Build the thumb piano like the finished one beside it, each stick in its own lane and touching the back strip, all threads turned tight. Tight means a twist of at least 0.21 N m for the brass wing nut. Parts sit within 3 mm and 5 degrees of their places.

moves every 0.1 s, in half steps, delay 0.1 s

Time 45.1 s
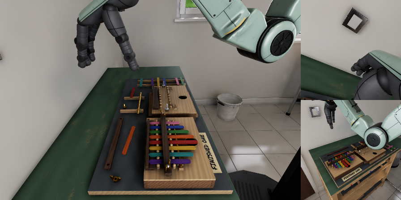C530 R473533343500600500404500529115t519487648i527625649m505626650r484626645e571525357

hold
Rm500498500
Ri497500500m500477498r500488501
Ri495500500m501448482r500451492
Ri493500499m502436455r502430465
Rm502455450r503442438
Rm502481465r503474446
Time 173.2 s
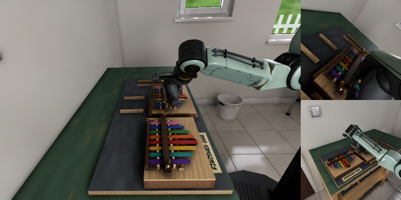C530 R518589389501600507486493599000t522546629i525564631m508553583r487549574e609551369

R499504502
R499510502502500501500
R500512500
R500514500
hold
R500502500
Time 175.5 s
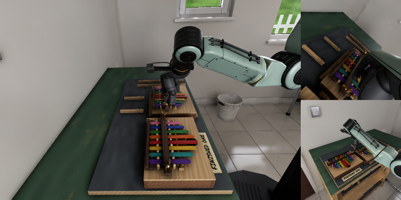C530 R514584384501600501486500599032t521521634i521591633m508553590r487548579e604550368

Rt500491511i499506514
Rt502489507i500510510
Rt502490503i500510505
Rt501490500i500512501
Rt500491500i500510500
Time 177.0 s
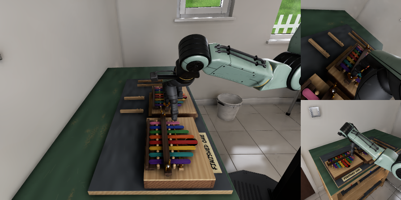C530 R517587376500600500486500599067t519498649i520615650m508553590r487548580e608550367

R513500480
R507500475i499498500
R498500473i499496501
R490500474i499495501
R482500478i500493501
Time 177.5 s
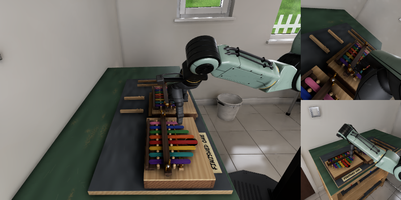C530 R519587372500600500486500599069t519498649i519619649m508553590r487548580e608550366

R474500487
R470500496i502493502
R471500505i503496501
R476500514
R483500522i503502500
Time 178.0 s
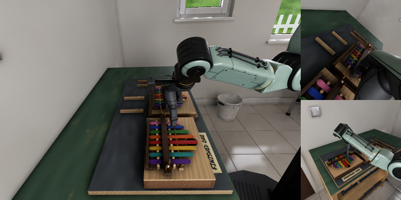C530 R513588369500600500486500599064t519498649i519609651m508553590r487548580e601549364

R492500527i501505500
R500500528i501506500
R510500526i500508499
R519500521i500508498
R524500514i499507498
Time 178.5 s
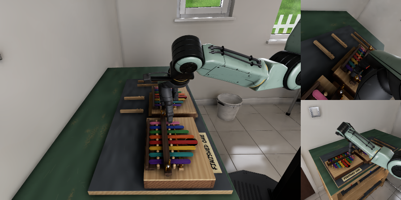C530 R512587375500600500486500599065t519498649i521611651m508553590r487548580e603549366

R529500505i498506498
R528500497i497505499
R524502486
R517502478i498499500
R508500473i498496501
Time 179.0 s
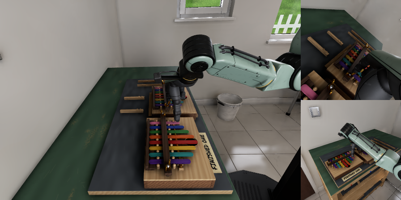C530 R519588375500600500486500599070t519498649i520621649m508553590r487548580e609551367

R500500472i499494501
R490500474i499493501
R483500479i500492502
R476500486i501492502
R471500495i503492502
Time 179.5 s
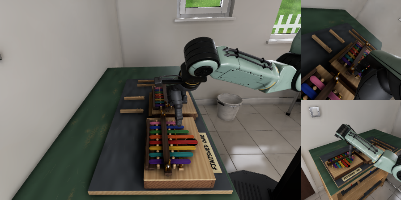C530 R518588369500600500486500599069t519498649i517618649m508553590r487548580e606550365

R471500505
R474500513i503497501
R481500521i503501500
R489500527i502504500
R500500528i501506499
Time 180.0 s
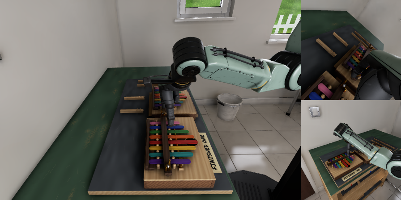C530 R512588371500600500486500599063t519498649i520607651m508553590r487548580e601548364

R510500526i501508499
R517500521i500509498
R522500515i499508498
R523500506i498507498
R520500501
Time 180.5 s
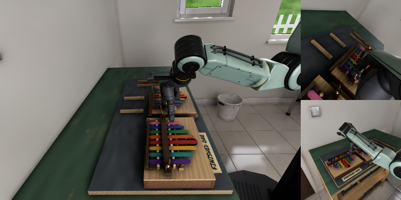C530 R515588377500600500485500599067t519498649i522615650m508553590r487548580e605550367

Ri497503499
Ri497501500
Ri497499500
hold
R504500498i499496501
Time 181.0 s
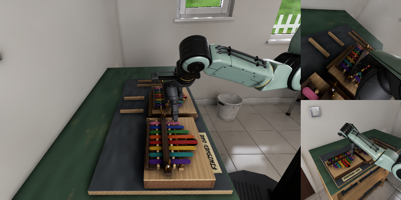C530 R516588377500600500485500599069t519498649i519619649m508553590r487548580e606550367

R511500496i499496501
R516500493i499495501
R518500487
R515500481i500496501
R506500474i500495501
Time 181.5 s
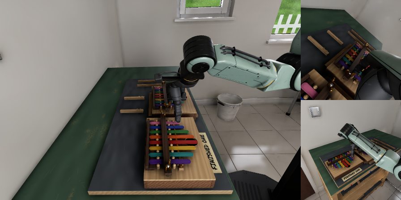C530 R519588375500600500486500599068t519498649i519617649m508553590r487548580e609551367

R497500472
R487500474
R481500479i501495501
R475500490i502495501
R471500497i502496501
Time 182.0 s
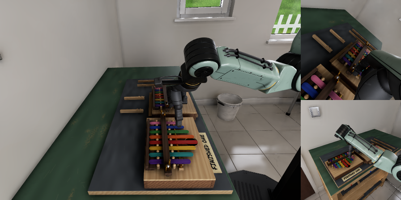C530 R517588368500600500486500599066t519498649i518613650m508553590r487548580e605550364

R471500507
R478500518i502501500
R484500523i502503500
R493500525i502505500
R504500527i501506499
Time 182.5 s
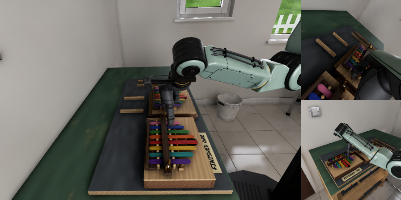C530 R511588372500600500486500599064t519498649i520608651m508553590r487548580e601549365

R513500526i501508499
R519500521i500509498
R526500516i498508498
R531502507
R529500495i497504499
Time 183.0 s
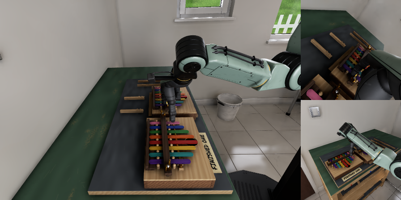C530 R515588377500600500485500599068t519498649i522616650m508553590r487548580e607550367

R525500484
R517502478i497499500
R507502475i498496501
R498500473i499494501
R490500474i500493501
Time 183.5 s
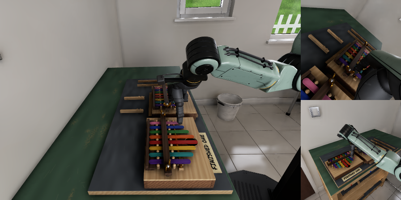C530 R520588373500600500486500599070t519498649i518622648m508553590r487548580e609551367

R482500478i500492501
R474500487i501492502
R471500495i502493502
R471500505i503495501
R475500516
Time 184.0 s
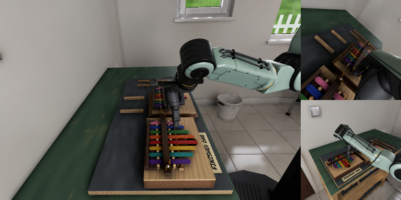C530 R515588368500600500486500599066t519498649i517613650m508553590r487548580e604549364

R483500522i503502500
R492500527i502505500
R503500528i501506500
R510500526i501507499
R518500522i500509499
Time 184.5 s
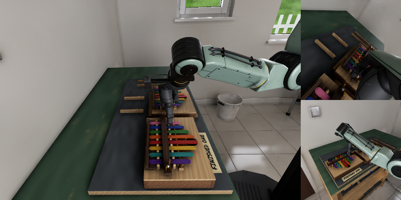C530 R512588374500600500486500599064t519498649i521608651m508553590r487548580e603549366

R526500516i499509498
R529500505i498507498
R528500497
R520502491i497502499
R512500489i497499500
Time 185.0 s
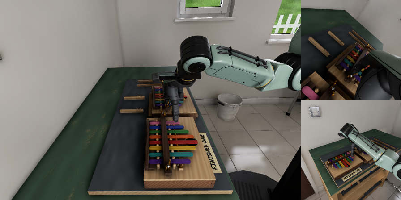C530 R518588376500600500485500599069t519498649i521619649m508553590r487548580e608551367

R506500492i497497501
R504496498i498496501
R500478503i498494501
R493468515i499494501
R476478542i500494501
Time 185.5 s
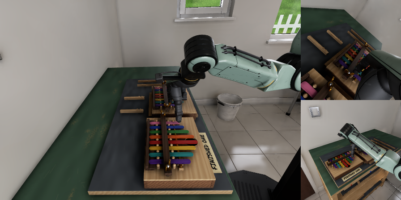C530 R519586375500600500486500599069t519498649i518618649m508553590r487548580e608551367

R468494556i501499501
R478500537
Ri501501500
hold
hold
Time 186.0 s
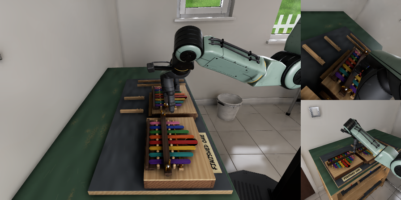C530 R514584384500600499486501599067t519498649i519614650m508553590r487548580e604550368

R500500500
hold
R499502502
hold
R500500500
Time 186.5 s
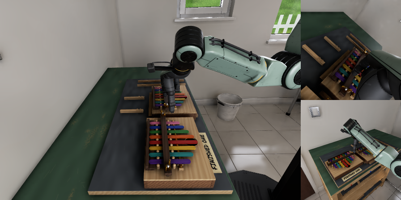C530 R514584384500600500486500599067t519498649i519614650m508553590r487548580e604550368

hold
hold
R500500510500492500500t500501500i500499500
R500498523500484500500t500504500i500495500
R501496534500476500500t500508500i500492500
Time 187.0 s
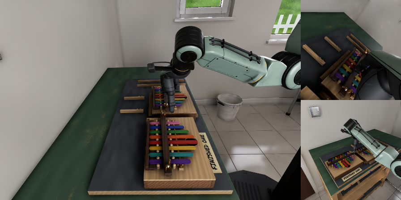C530 R514584385500600500483500599066t519498649i519614650m508553590r487548580e605550369

R502496542500468500500t500510500i500490500
R500496548500464500500t500509499i500490496
R499498553502462501500t500509494i501490490
R499496553500460503500t501510487i502490485
R500496554500460503500t502509484i503491485
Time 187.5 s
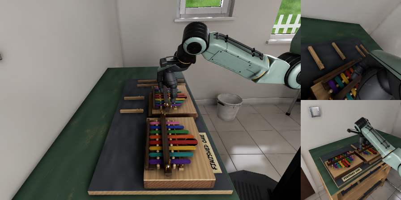C530 R514583398501600500451501587041t520514646i520596643m508553590r487548580e615552374

R500496554502460501500t501506487i502491490
R500498554502460501500t501506492i501491496
R500498554500460500500t501508496i501491499
R500498554500460500500t501510498i501490500
R499498553502460501500i501495500
